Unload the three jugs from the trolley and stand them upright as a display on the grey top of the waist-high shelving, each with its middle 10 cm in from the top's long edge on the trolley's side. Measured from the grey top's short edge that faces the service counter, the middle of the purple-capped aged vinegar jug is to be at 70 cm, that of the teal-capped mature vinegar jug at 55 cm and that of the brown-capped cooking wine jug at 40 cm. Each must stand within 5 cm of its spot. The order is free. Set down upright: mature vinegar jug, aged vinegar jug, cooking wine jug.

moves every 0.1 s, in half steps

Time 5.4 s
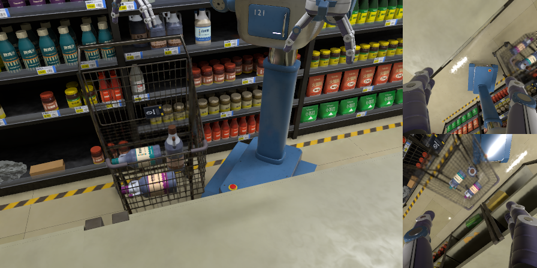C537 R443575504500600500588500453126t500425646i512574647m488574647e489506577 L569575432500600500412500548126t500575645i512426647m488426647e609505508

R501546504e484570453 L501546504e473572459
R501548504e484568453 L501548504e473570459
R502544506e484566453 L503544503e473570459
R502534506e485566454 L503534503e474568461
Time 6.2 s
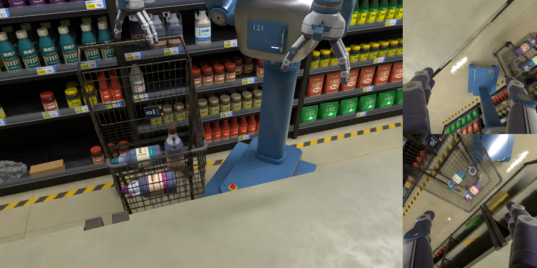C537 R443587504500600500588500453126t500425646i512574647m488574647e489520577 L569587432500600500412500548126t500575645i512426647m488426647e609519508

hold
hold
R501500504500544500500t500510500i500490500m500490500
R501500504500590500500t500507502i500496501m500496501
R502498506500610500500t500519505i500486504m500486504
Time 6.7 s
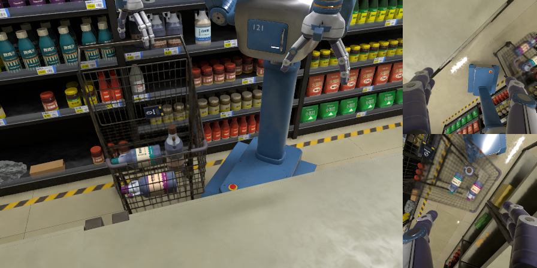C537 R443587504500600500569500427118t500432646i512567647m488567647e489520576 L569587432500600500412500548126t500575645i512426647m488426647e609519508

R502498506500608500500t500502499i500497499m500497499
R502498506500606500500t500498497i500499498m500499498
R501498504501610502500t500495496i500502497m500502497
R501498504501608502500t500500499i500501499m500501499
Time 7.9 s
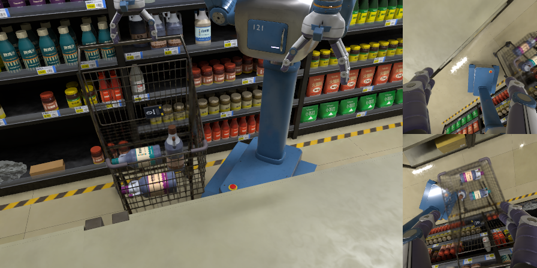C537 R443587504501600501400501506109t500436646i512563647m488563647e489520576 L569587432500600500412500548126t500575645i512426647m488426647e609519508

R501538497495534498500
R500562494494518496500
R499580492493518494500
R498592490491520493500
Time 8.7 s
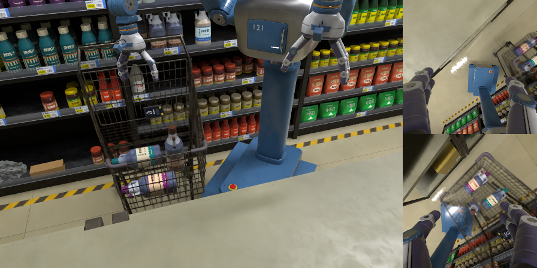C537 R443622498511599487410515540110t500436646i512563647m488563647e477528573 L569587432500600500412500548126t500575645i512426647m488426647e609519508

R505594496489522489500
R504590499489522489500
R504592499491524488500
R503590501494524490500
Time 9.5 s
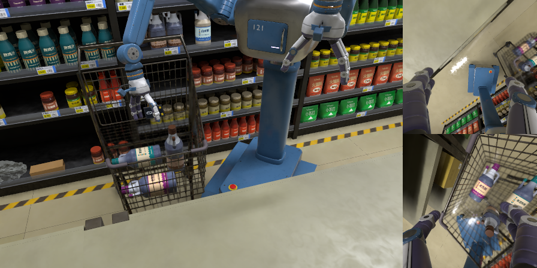C537 R445662496518594472431532565110t500436646i512563647m488563647e464547564 L569587432500600500412500548126t500575645i512426647m488426647e609519508

R500586511500524496500
R499578509501526497500
R501576508504528499500
R503572507504528499500
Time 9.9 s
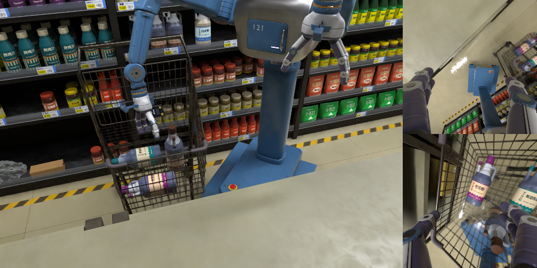C537 R444680496515594471446533577110t500436646i512563647m488563647e462557557 L569587432500600500412500548126t500575645i512426647m488426647e609519508

R503572507504528499500
R505570507506528500500
R507568506506528500500
R510568505506526500500
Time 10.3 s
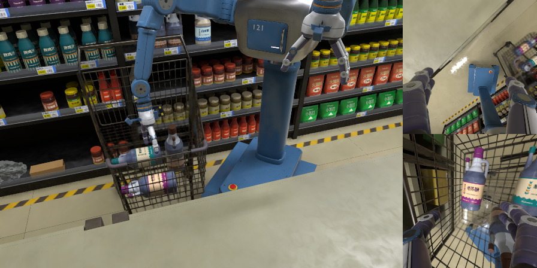C537 R445696497511595472464530588110t500436646i512563647m488563647e463568550 L569587432500600500412500548126t500575645i512426647m488426647e609519508

R512562504504524500500
R513558506504520500500
R513550506504514500500
R510538503502508499500
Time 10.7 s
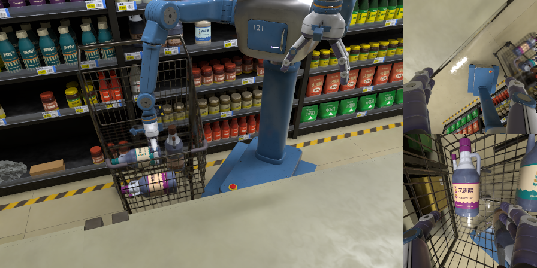C537 R447709497507597476477525594110t500436646i512563647m488563647e466578543 L569587432500600500412500548126t500575645i512426647m488426647e609519508

R507526502498506501500
R507518502
R504512500
hold
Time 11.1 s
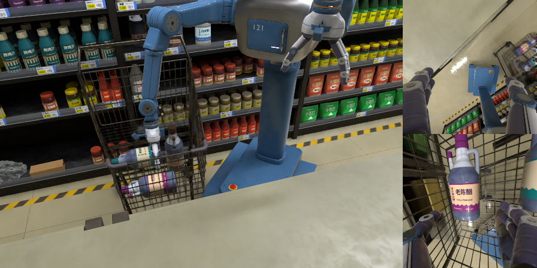C537 R447714496506597475479526594110t500436646i512563647m488563647e467582541 L569587432500600500412500548126t500575645i512426647m488426647e609519508

hold
R505500507
hold
hold
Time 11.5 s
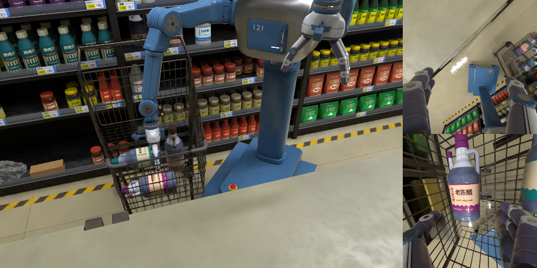C537 R448714497506597475479526594110t500436646i512563647m488563647e467583541 L569587432500600500412500548126t500575645i512426647m488426647e609519508

hold
hold
R505496507
hold
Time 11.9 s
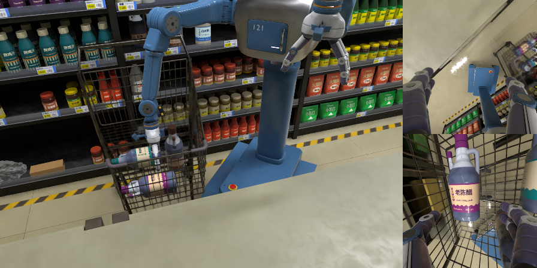C537 R448714497506597475479526594110t500436646i512563647m488563647e467583541 L569587432500600500412500548126t500575645i512426647m488426647e609519508

hold
hold
R507518502
R507538495
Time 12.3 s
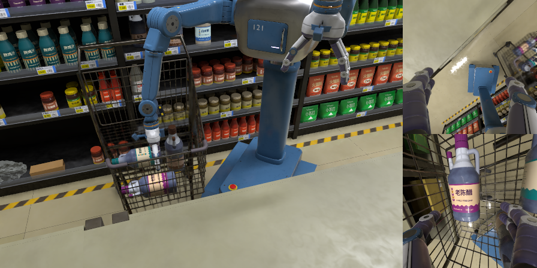C537 R448715496506597475479525594110t500436646i512563647m488563647e467584541 L569587432500600500412500548126t500575645i512426647m488426647e609519508

R507552491
R508556488
R509554490
R507548491
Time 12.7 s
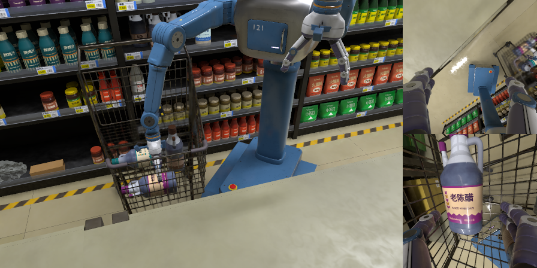C537 R448728493506597476479525595110t500436646i512563647m488563647e470597538 L569588432500600500412500548126t500575645i512426647m488426647e609519508

R508540493
R507536497
R506530498
R506524498
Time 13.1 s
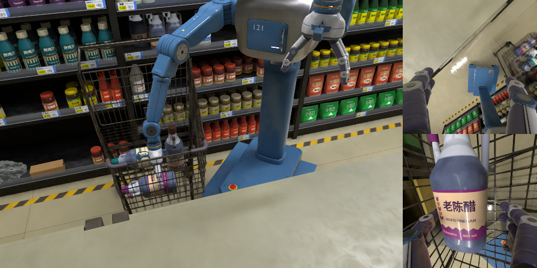C537 R449736490506597475479525594111t500435645i512563647m488563647e473608538 L569587432500600500412500548126t500575645i512426647m488426647e609519508

R507516502
R508510503
R506504504
R507500506
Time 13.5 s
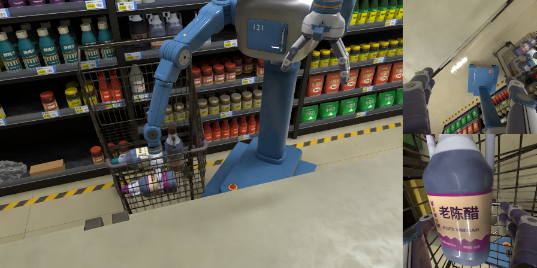C537 R449740490506597475479526594109t500437646i512563647m488563647e474613538 L569587432500600500412500548126t500575645i512426647m488426647e609519508

hold
hold
Rt500498500i500494500m500494500
Ri500488500m500488500
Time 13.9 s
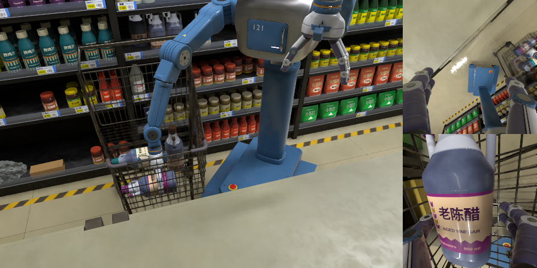C537 R449740490506597475479526594108t500437646i512562647m488562647e474613538 L569587432500600500412500548126t500575645i512426647m488426647e609519508

Ri500488500m500488500
Ri500488500m500488500
Ri500488500m500488500
Ri500488500m500488500
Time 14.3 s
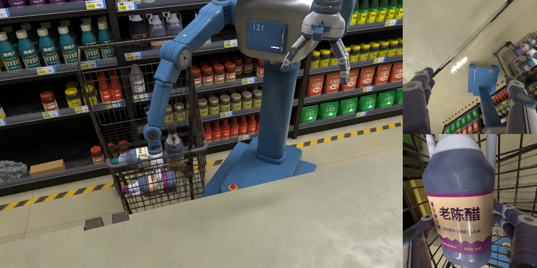C537 R449740490506597475479526594092t500437646i512546647m488546647e474613538 L569587432500600500412500548126t500575645i512426647m488426647e609519508

Rt500502500i500499500m500499500
Rt500519501i500491500m500490500
Rt500536499i500479497m500478497
Rt500548494i500467493m500467493
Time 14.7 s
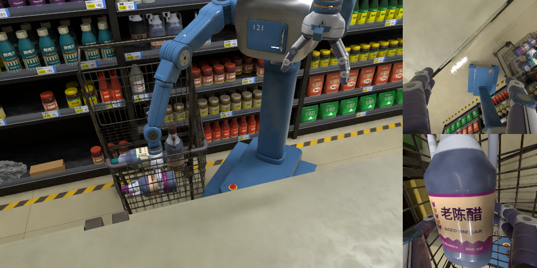C537 R449740489506597475479525594087t500441646i512545647m488545647e475613538 L569587432500600500412500548126t500575645i512426647m488426647e609519508

Rt500544494i500466493m500465493
Rt500542495i500465493
Rm500464493
hold
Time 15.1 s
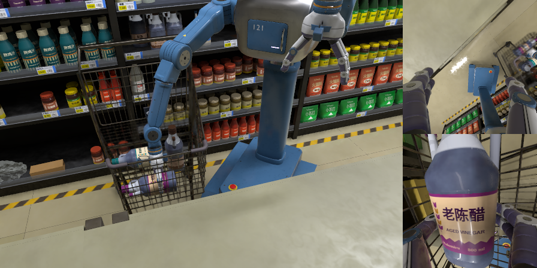C537 R449740489506597475479525594084t500444645i512546647m488546647e475613538 L569587432500600500412500548126t500575645i512426647m488426647e609519508

hold
R511480511 L499504498500502504500t500495500i500505500m500505500
R517466515497500499500 L495510491497506510500
R521442515497500497500 L490514485497510514500t500495500i500505500m500505500
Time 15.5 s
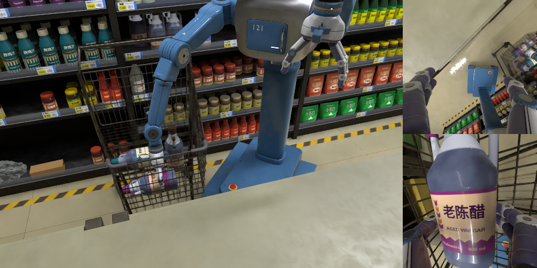C537 R450738490506597475479525594084t500445645i512546647m488546647e474609538 L568589430497600500413498550124t500571646i512430647m488430647e610519507

R523416521496502495500 L488516481496512517500t500496500i500504500m500504500
R519394523493502492500 L485520478495514521500t500496500i500505500m500505500
R514384520491504487500 L482524475494516524500
R510380515489504483500 L481526473494516524500t500498501
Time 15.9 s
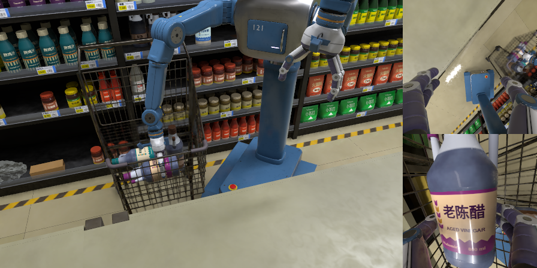C537 R453720493512595472483530594084t500445645i512546647m488547647e469589539 L564594425483598498420487559113t500566646i512436647m488436647e612522503

R509380513486502480500 L481526473494514524500t500486503i500511502m500511502
R509378512484500480500 L481526473492514524500t500496501i500504501m500504501
R507382512483496485500 L482524475492514523500t500487501i500511501m500511501
R502388516482490492500 L482524475492514523500t500507498i500494499m500494499
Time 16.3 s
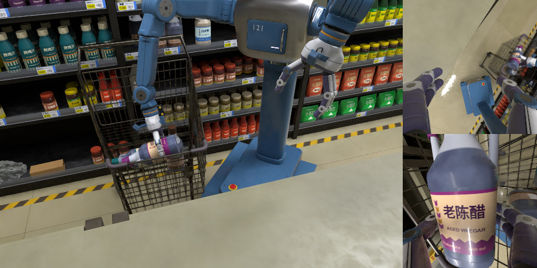C537 R455696495524590463488541590084t500445645i512546647m488547647e462569550 L558599418466594497430478568098t500558648i512443648m488443648e614526497

R496398519479486502500 L482524475490514525500t500507498
R491418514481482512500 L483524479490512525500
R488436509483480517500 L484522480490510523500i500497499m500497499
R490446497486478518500t500539496i500463492m500462492 L484524480490510523500
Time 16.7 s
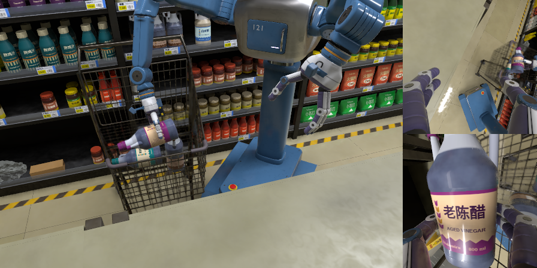C537 R453679496525585454474552582084t500445645i512547647m488547647e457558564 L553605412450587495442471576111t500565646i512437647m488437647e616530491

R494454490486476520500 L485522482488512524500
R498454479486474520500 L488520485488510524500
R504450471486474518500 L487518488488508524500
R510446460483474517500 L486520492488508524500
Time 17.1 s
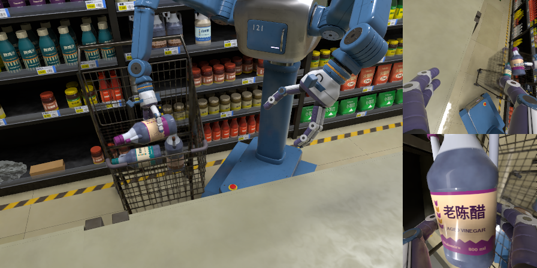C537 R452670491523583450452554569084t500445645i512546647m488547647e460552565 L548610407436576493454469583111t500565646i512436647m488436647e618535486

R514448454482474515500 L487520494488508524500
R521448449482472514500 L490520495488508524500
R528446444481470512500 L489520498488508524500
R533448442480472510500 L491520504487508522500
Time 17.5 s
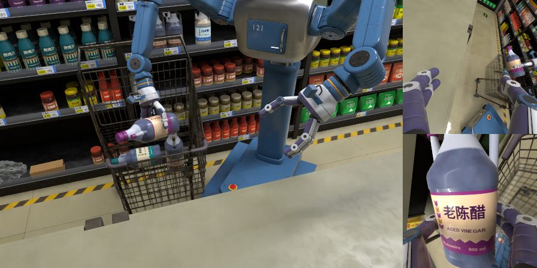C537 R457660479526579445434556550084t500445645i512547647m488547647e466548559 L544615405423563491465469588111t500565646i512436647m488436647e619539482

R535448441478472509500 L490520508487506522500
R539450440476472509500 L490522512485506523500
R542452441476474509500 L489522515485506523500
R544456442474476510500 L489520517485504523500
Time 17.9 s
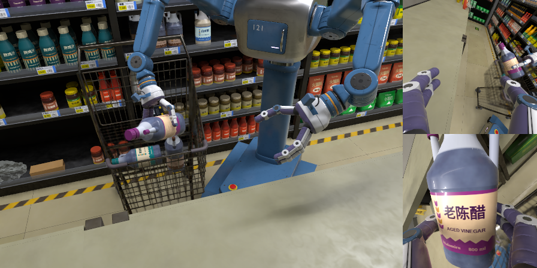C537 R465651465533572439422557526084t500445645i512547647m488547647e474547551 L540620406413549489474474593111t500565646i512436647m488436647e619544479

R544456442471476509500 L489522521485504523500
R542462447471476509500 L490520523485504521500
R541464450471478509500 L489518526485504521500
R541470450469480510500 L489518528483502524500
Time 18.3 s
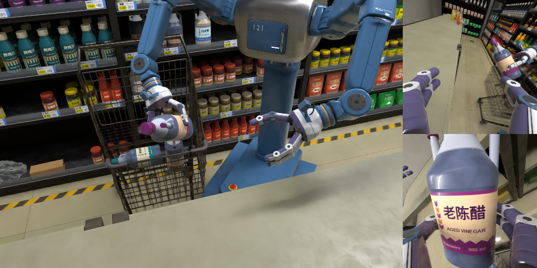C537 R474644451540562432416554500084t500445645i512546647m488547647e481548544 L537624410406533488480480596111t500565646i512436647m488436647e618548476

R541472450468480510500 L490518530483500524500
R540478453468482510500 L491518531483498522500
R538482455468484510500 L491516533482498520500
R538488455466486511500 L490518536484498519500
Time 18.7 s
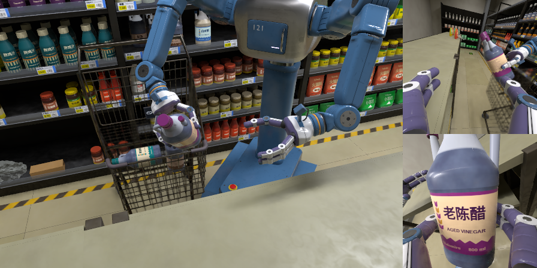C537 R482640439545549426414544477084t500445645i512546647m488547647e486553537 L533629416403516484482490598111t500565646i512436647m488436647e615553473

R538490455465486509500 L493516533485496517500
R538496460465488509500 L494514530486496514500
R539498463465490509500 L496512527490496512500
R542502465462490508500 L499508524491496510500
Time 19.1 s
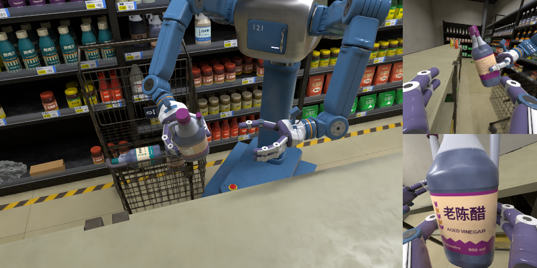C537 R490640428550533420414529459084t500445645i512546647m488547647e490562531 L531632421402504480480497598111t500565646i512436647m488436647e610558472

R543502466462492508500 L502506521492496507500
R543506473464494507500 L501502515
R541506478465496505500 L503498507498500501500
R535506484471496503500 L504496505
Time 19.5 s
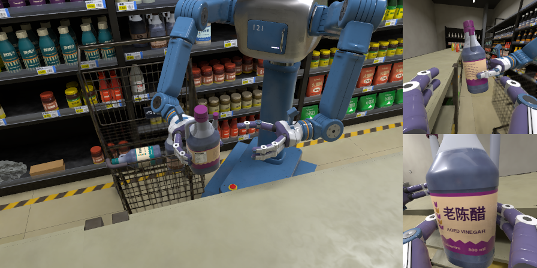C537 R498642420553514416415513449084t500445645i512546647m488547647e493574525 L531633424402500478478500598111t500565646i512436647m488436647e608559471

R531504490475498503500
R528500496480500503500
R523498500484500502500
R515494505
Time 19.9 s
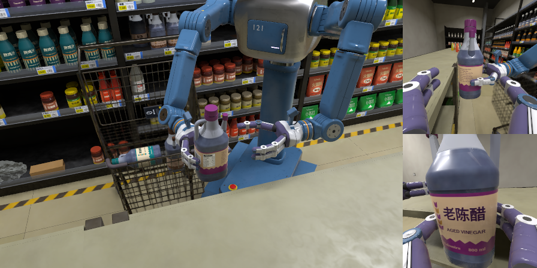C537 R503643417553502415415502447084t500445645i512546647m488547647e495583523 L531633424402500479479500598111t500565646i512436647m488436647e608559471

hold
hold
hold
hold
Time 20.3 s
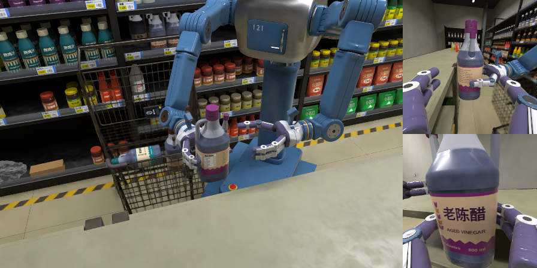C537 R504644417553501415415502447084t500445645i512546647m488547647e496583523 L531633424402500479479500598111t500565646i512436647m488436647e608559471

hold
L505496507
R505490509 L505494509
L505492509
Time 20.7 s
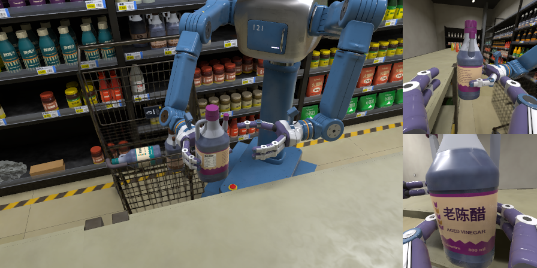C537 R504644417553501415415502447084t500445645i512546647m488547647e496583523 L531633424402500479479500598111t500565646i512436647m488436647e608559471

hold
hold
hold
L487498501
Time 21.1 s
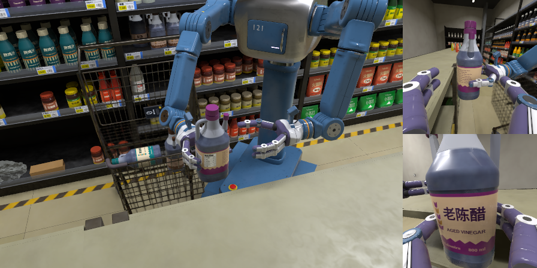C537 R504644417553501415415502447084t500445645i512546647m488547647e496583523 L531633424402500479479500598111t500565646i512436647m488436647e609559472

L469498497
R505490509 L448498494
L436496490
L434496491500500500500
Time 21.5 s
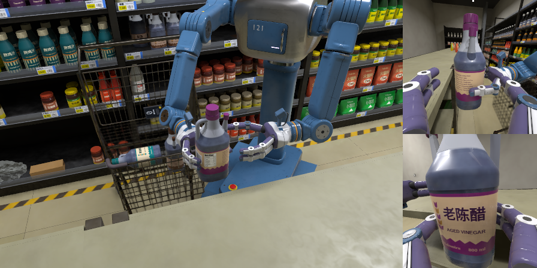C537 R504643417553501415415502447084t500445645i512546647m488547647e496583523 L520633422402500479479500598111t500565646i512436647m488436647e598561473

Rt500540496m500463492 L437496492
L444496494
L455496496
L464496497
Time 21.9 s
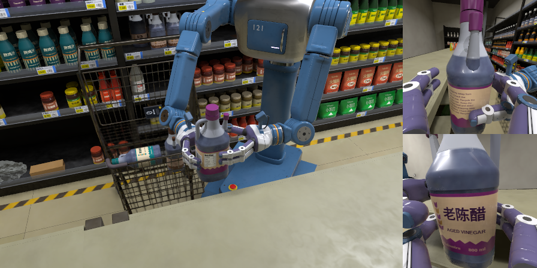C537 R504643417553501415415502447084t500445645i512546647m488547647e496583523 L508633419402500479479500598111t500565646i512436647m488436647e588565476

L472498500
L486496503
hold
L504494505500500500500
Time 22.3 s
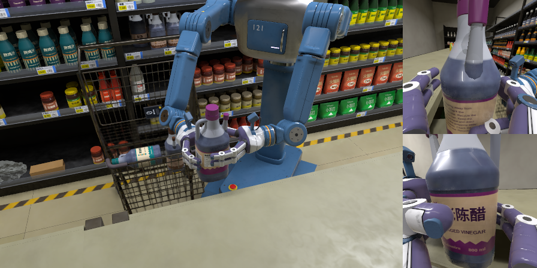C537 R504644417553501415415502447084t500445645i512546647m488547647e496583523 L503633418402500479479500598111t500565646i512436647m488436647e586566477

hold
hold
Lt500494500i500505500m500505500
L503496507t500487500i500511500m500511500
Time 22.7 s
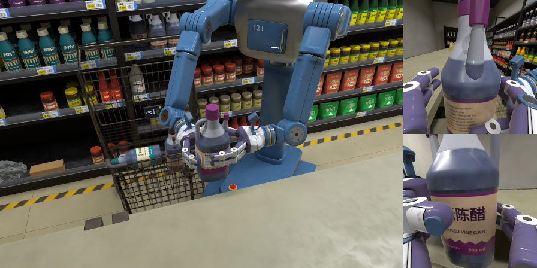C537 R504643417553501415415502447084t500445645i512546647m488547647e496583523 L503633418402500479479499598109t500564646i512437647m488437647e586566477

Li500511500m500511500
Li500511500m500511500
Lt500496500i500512500m500512500
Lt500496500i500512500m500512500
